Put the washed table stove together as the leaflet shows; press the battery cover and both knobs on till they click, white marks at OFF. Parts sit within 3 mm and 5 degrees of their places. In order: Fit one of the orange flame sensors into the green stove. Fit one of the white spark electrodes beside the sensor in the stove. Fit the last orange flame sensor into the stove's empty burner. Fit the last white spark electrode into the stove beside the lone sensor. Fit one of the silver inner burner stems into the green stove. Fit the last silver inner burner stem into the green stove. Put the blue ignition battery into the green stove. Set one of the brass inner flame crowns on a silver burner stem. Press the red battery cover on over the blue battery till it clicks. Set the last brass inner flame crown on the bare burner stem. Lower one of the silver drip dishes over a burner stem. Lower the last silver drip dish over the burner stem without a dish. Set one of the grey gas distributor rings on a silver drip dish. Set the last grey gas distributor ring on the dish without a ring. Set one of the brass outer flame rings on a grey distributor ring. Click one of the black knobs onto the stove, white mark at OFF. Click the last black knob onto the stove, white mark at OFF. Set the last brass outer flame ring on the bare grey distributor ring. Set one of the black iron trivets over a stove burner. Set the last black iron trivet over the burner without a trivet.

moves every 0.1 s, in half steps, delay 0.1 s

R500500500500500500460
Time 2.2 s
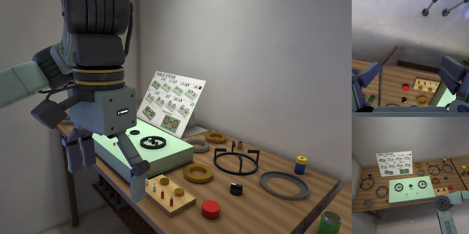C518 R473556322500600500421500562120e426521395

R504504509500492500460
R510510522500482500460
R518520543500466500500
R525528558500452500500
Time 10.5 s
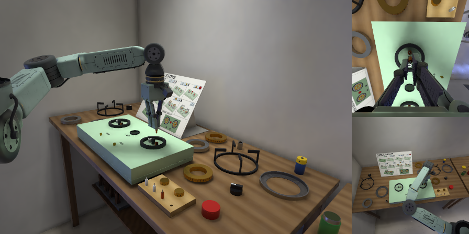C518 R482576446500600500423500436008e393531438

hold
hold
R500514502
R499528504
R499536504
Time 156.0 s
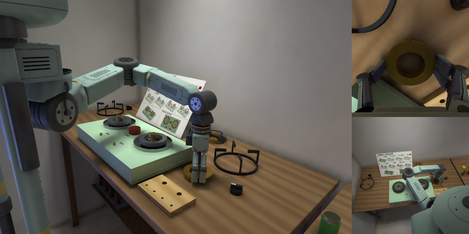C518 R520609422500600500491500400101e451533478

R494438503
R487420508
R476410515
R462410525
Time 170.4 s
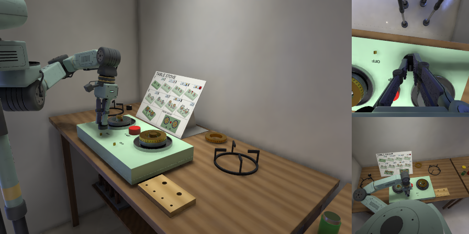C518 R429581466488598488428500569011e366537528

hold
R499502518500510500500e485488497
R498506533500518500500e473482495
R498506531500518500500e479488496
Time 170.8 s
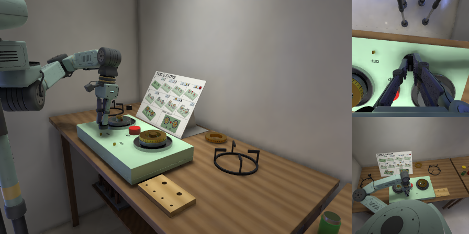C518 R429582468487598488431500572011e365536528

R499506516500510500500
R501504506500504500500
hold
hold
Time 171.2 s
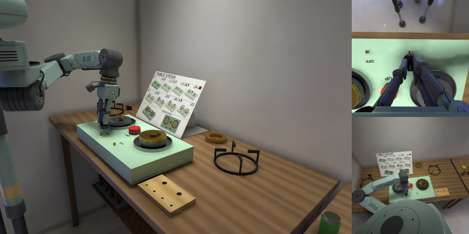C518 R428583471486598489436500577011e362535528

hold
R490506490
R482512481
R485514483
R490512490
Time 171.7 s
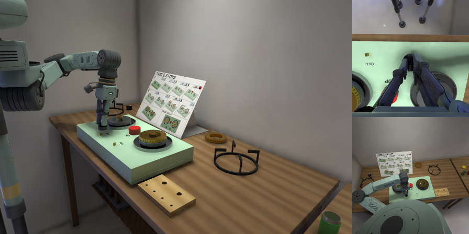C518 R427584469486598489436500577011e361536528

R495512495
R498512498
R500512500
R500512502
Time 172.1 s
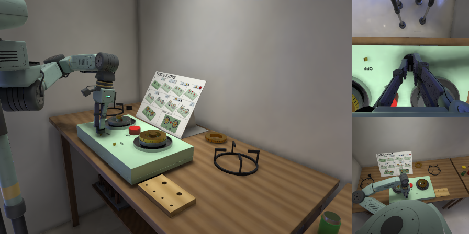C518 R425586468486598489436500577011e361537528

R500512500
R500512500
R500512500
R500510502
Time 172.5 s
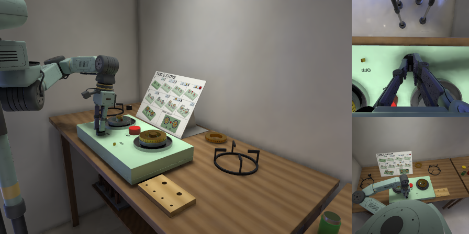C518 R425589468486598489436500577011e361538528

hold
hold
R500508502
R500512502502502500500
R500516502
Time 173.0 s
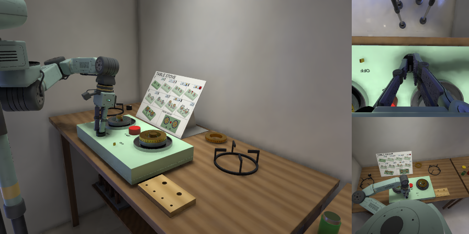C518 R425590468486598488436500577011e361539528

R500520502
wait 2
R500512502
R500504502
R500500502
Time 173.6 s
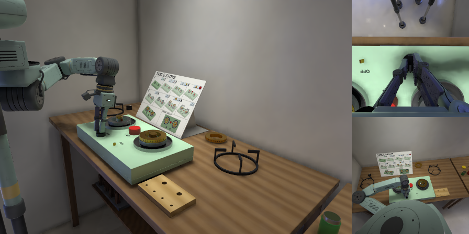C518 R425590468486598489436500577011e361539528

R500496502
hold
hold
R500496502500500500511
hold
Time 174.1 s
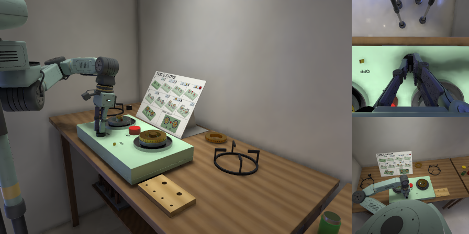C518 R425590468486598489436500577011e361539528

hold
hold
R502498500
R500484500
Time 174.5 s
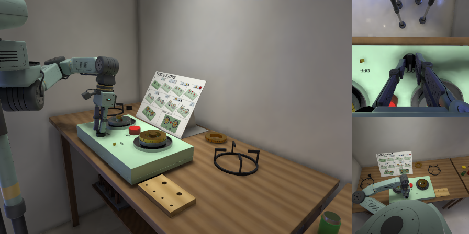C518 R425589468486598489436500577022e361539528

R500468500
R500458500
R500460500
R500474500500500500500
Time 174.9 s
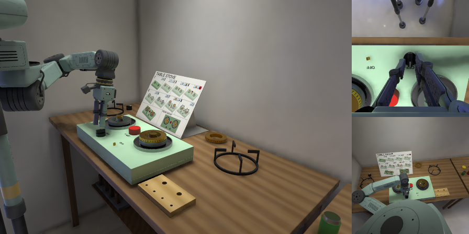C518 R425582468487598489436500577022e361535528

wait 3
R500500500
hold
B507505500
B518515500
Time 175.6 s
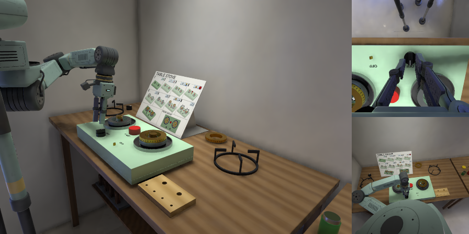C518 R425580468487598489436500577022e361534528

B529525500
B535531500
B535531500
B530526500
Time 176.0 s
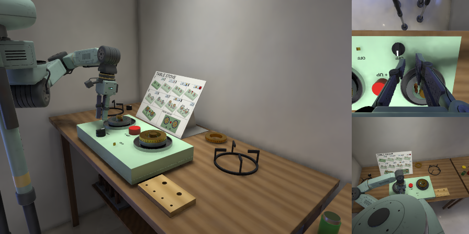C518 R425580484487598489436500577022e361534546

B520517500
hold
hold
hold
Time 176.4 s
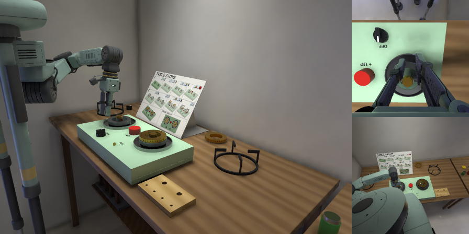C518 R424580494487598488436500577022e360535553

hold
hold
hold
R500492512500492500505
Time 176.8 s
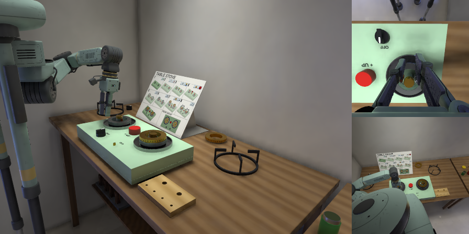C518 R424580493487598489436500577022e360534552

R500486531500484500500
R500488553502474498500e449488489
R501494571504466497500e431468480
R502500589504458497500e429470477
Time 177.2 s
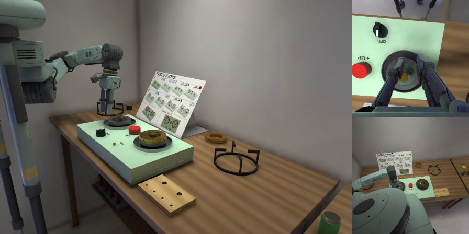C518 R424578499488599488428500570027e355533551

R503502603504452497500e435488480
R502504609504448497500e446498482
R501506612504446499500e457502486
R502506608506448499500e472502489
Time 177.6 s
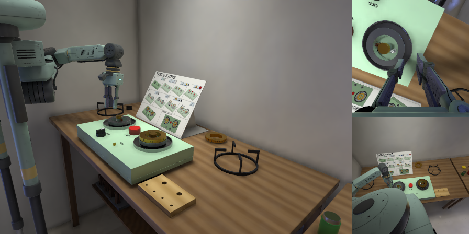C518 R425579519494599487409500542027e341530547

R504508607506450499500e480498492
R502508609506450499500
R502508611506448499500
R502508609506448501500
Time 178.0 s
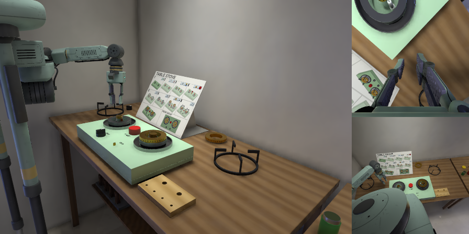C518 R425580542499599488400500506027e336530545

R502508609506448501500
R504506611506448501500
R504506609506448501500
R504508609506448501500
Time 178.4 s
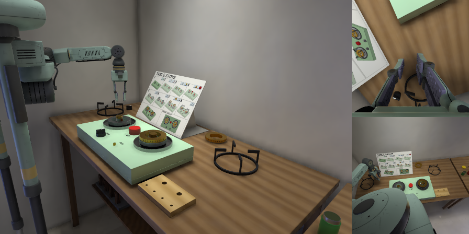C518 R425582565502600491405500469027e338530546

R504508609506448501500
R502508609507448503500
R504510607505448503500
R506514607505448503500
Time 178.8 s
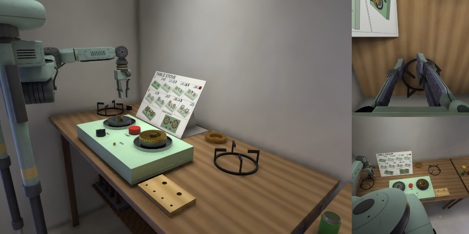C518 R426583589503600496423499436027e345530548

R505524605505450503500
R503538595505452503500
R505548580505454503500
R506554556505462503500
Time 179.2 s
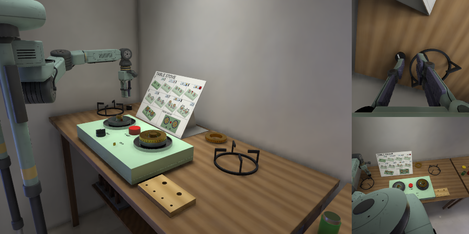C518 R426588610502600498452499412027e357532552

R506550531504470501500
R504538511502482502500
R503520504502490500500
hold
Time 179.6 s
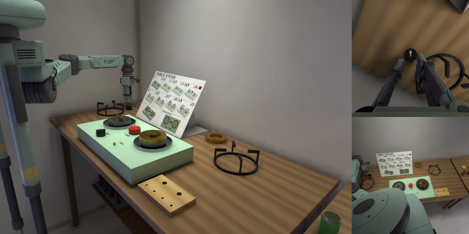C518 R426598619500600499473500404027e364538553

hold
hold
R502516498500498500500
R501530496
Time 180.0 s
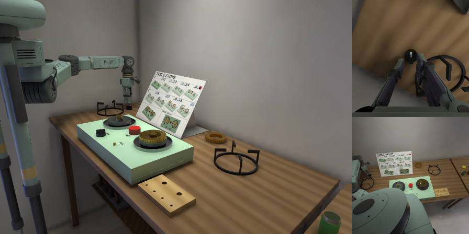C518 R426600618500600500475500403027e363538553

R501530496500498500500
R502516500
R500516500
R500522500
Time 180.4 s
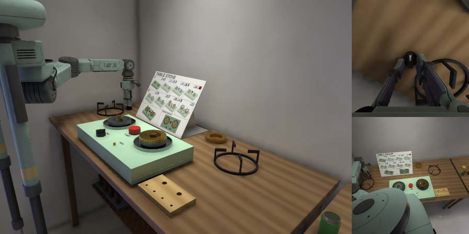C518 R427604618500600500475500403027e363540554

R500520500
R500510500
R500502500
hold
hold
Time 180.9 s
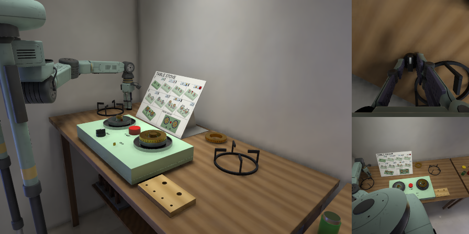C518 R427607618500600500475500403027e363542554

R500502500500500500473
hold
hold
hold
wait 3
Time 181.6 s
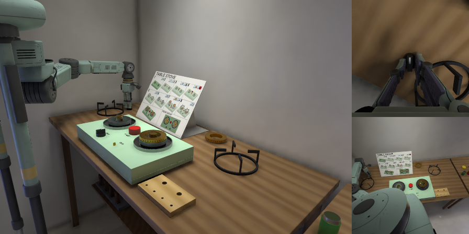C518 R427607618500600500475500403012e363542554

R500500500
hold
hold
R500490500
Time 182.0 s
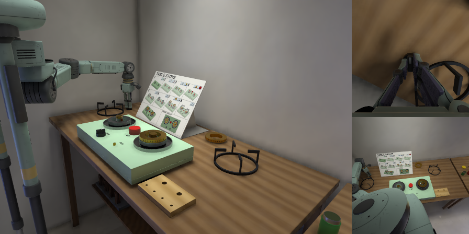C518 R427607618500600500475500403011e363542554

R500474500500498500500
R501454496500494500500
R502436489500492500500
R503420473500488500500
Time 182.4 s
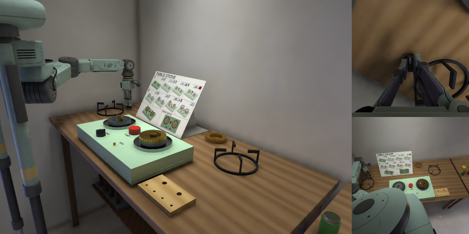C518 R427601617501600500478500402011e362538553

R503414451500486500500
R505422428498486500500
R505440409498484500500
R508460399498484500500
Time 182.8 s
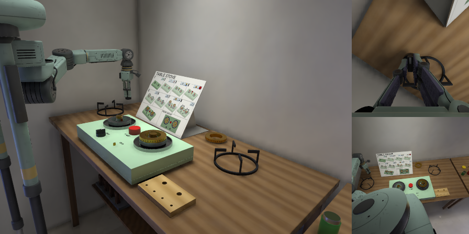C518 R428584606501600501488501401011e354527550

R508478389498484500500
R509488386496484501500
R511494384496484501500
R511496384496484501500e473490489
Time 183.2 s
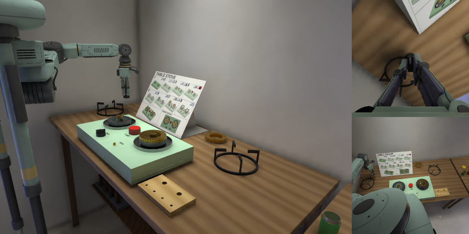C518 R429579583500600501500501400011e346521546

R509496386498484500500e477504494
R509496384498484500500e480500493
R509496384498484500500e489492494
R509494384498484498500e498510502
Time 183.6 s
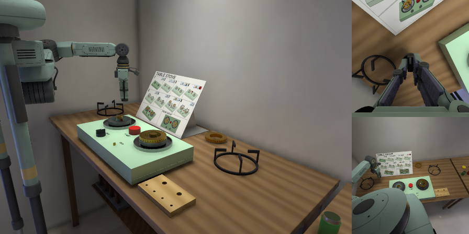C518 R431579562500600501509501400011e342520544

R511494384498486498500e503510506
R509496386496486501500
R511496382496484501500e523496506
R509496386498484500500e529510513
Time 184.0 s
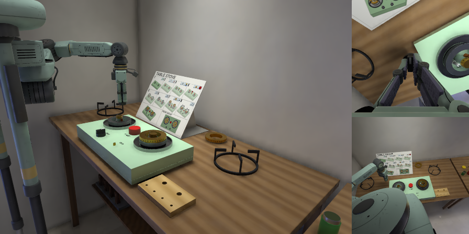C518 R433577538500600501520501402011e343520544

R510496388498484498500e536496508
R511494386498484500500e549496511
R511494384498484500500e561498513
R511496384498486500500e571494511
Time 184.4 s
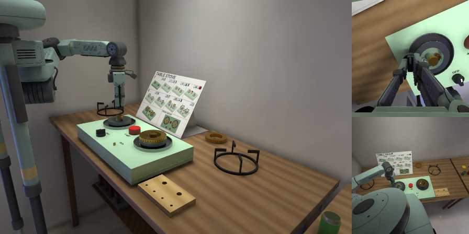C518 R435576511500600501533501406011e354519547

R509494384498484498500e579496510
R509494384498484498500e591496505
R511494386498484500500e608500502
R511496386498486500500e621502494
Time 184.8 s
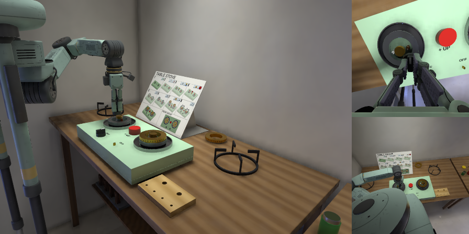C518 R436575487500600501544501410011e373517548

R509496384496486501500e625502483
R509496382498484498500e633504473
R509498386498484500500e637508460
R510508390498484500500e633510451
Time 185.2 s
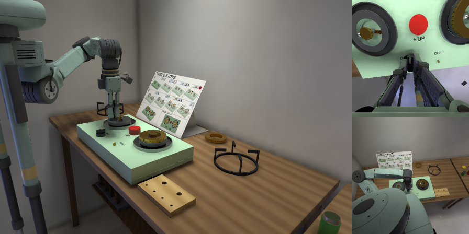C518 R438574467500600501552501415011e393517544

R509520397498486500500e624518444
R508530413498488498500e598518449
R505538442498490498500
R502536469498492498500
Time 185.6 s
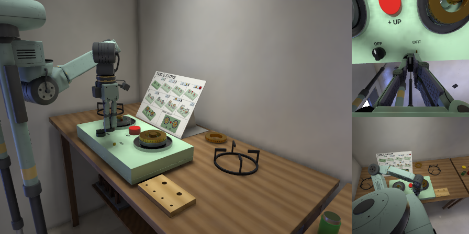C518 R440579444500600501561501421011e421519531

R502524487
R502512498
hold
hold
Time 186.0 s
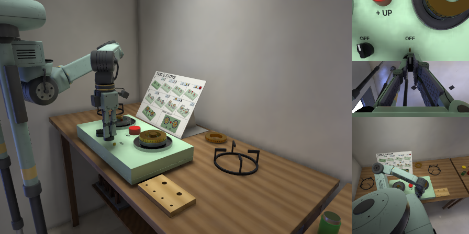C518 R440583441500600500563500423011e423520530

hold
R510506508
R519512517
R519514517
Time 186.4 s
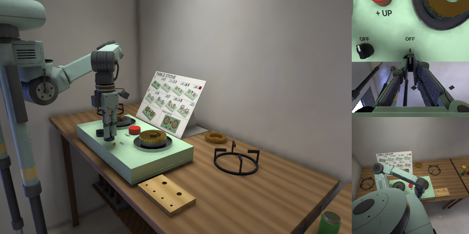C518 R441584442500600500563500423011e422521531

R514514512
R507512505500502500500
R502510502
R500512500
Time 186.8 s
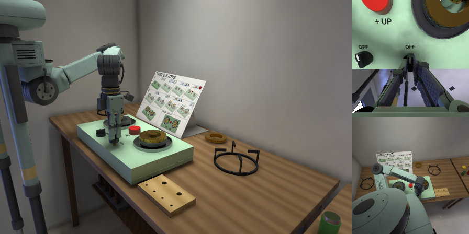C518 R444587444500600500563500422011e422522532

R500512500
R500512500
R500512500
R500510500
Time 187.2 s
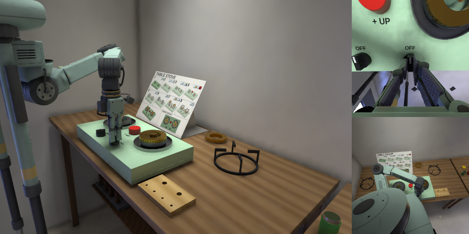C518 R444590444500600500563500422011e422523532

R500508500
hold
R498504500
hold
hold
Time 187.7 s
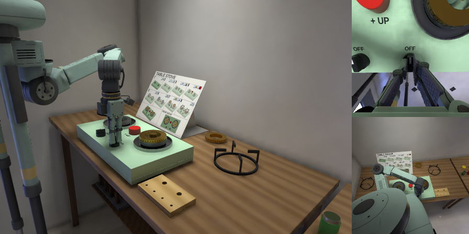C518 R444591444500600500563500422011e422523532

R500508500
R500512500
R500518500
R500520500
R500520500
R500518500
R500512500
R500506500
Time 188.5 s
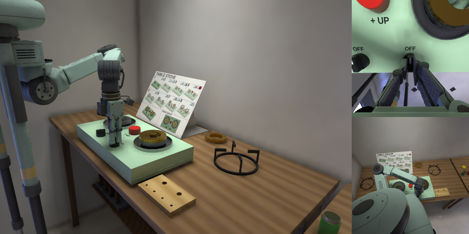C518 R444591444500600500563500422011e422523532

R500500500e502508502
R500496500
hold
hold
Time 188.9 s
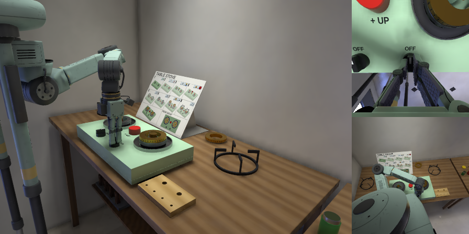C518 R444591444500600500563500422011e423524532

R500496500500500500511
hold
hold
hold
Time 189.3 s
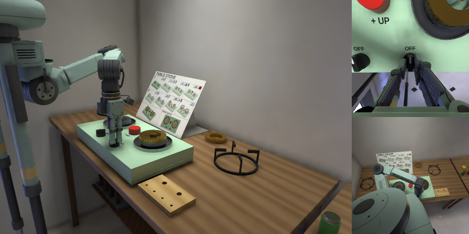C518 R444590445500600500563500422022e422524532

R500498500
R500484500
R500470500
R500460500
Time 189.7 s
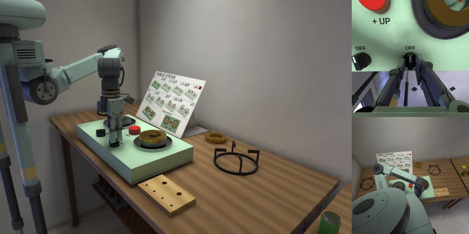C518 R444588444500600500563500422022e422524532

R500458500
R500472500
hold
hold
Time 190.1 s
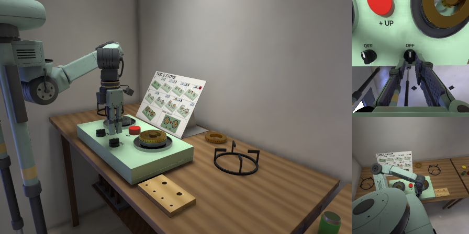C518 R444581444500600500563500422022e421520532

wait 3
B499498500
B498492500
B497484500
B495477500
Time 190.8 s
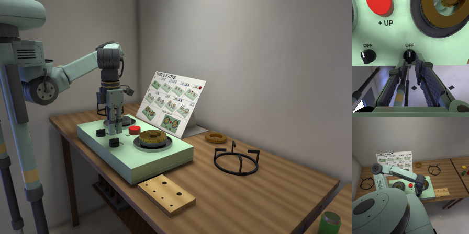C518 R445581443500600500563500422022e423520530

B494470500
B493465500
B492461500
B492460500
